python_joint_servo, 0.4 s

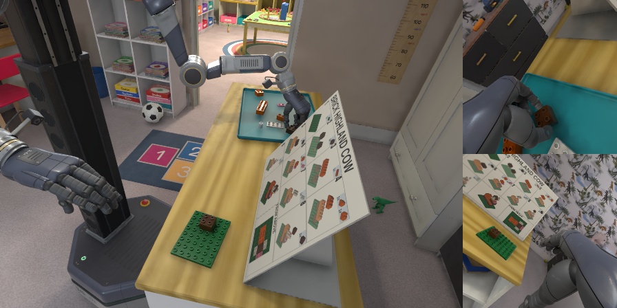R joints 107 87 -147 125 -76 -22 130, 345 -277 927, 43 8 -90, 85 30 44, 96, tips 15 -12 123, 21 106 124, 4 106 125, -13 107 122, -28 104 102. L joints 37 29 -4 65 30 -68 -51, 540 410 806, 0 0 -100, -98 22 0, 16, tips 15 -23 124, 15 -66 125, 6 -44 74, -10 -40 66, -22 -39 59. Torso joints 628. Base. Camera 717 -455 1311, -35 71 -61, 88 48 6
right.servo_j([1.869, 1.520, -2.558, 2.186, -1.326, -0.379, 2.266])
right.gripper.move(0.096)
right.move_thumb(0.015, -0.012, 0.123)
right.move_index(0.021, 0.106, 0.124)
right.move_middle(0.004, 0.106, 0.125)
right.move_ring(-0.013, 0.107, 0.122)
right.move_little(-0.028, 0.104, 0.102)
left.servo_j([0.640, 0.500, -0.063, 1.127, 0.522, -1.187, -0.888])
left.gripper.move(0.016)
left.move_thumb(0.015, -0.023, 0.124)
left.move_index(0.015, -0.066, 0.125)
left.move_middle(0.006, -0.044, 0.074)
left.move_ring(-0.010, -0.040, 0.066)
left.move_little(-0.022, -0.039, 0.059)
torso.move(0.628)
base.move(0.000, 0.000, 0.000)

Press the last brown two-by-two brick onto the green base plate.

left.servo_j([0.638, 0.497, -0.064, 1.129, 0.521, -1.185, -0.887])
left.gripper.move(0.001)
left.move_thumb(0.017, -0.045, 0.119)
left.move_index(0.019, -0.045, 0.118)
left.move_middle(0.007, -0.044, 0.069)
left.move_ring(-0.010, -0.040, 0.061)
left.move_little(-0.020, -0.040, 0.056)
